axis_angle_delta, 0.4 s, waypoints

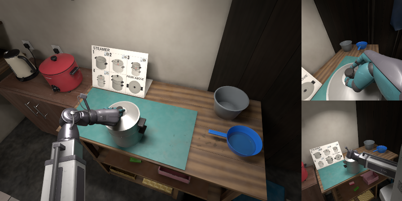R 570 361 248, 68 30 -67, 41 -91 2, 9, tips 15 26 122, 15 68 123, 7 33 70, -8 29 64, -17 31 56. Base. Camera 319 -100 889, 46 45 -77, 63 -77 -7

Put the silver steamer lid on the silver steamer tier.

position: -0.1 0.0 -0.2; rotation: 0.53 -0.85 -0.02 0.9; gripper: 1.3; thumb: 0.0 -0.3 0.0; index: 0.0 0.3 0.0; middle: 0.0 0.0 0.0; ring: -0.1 0.0 0.0; little: 0.1 0.0 0.1
base: 0.0 0.0 0.0
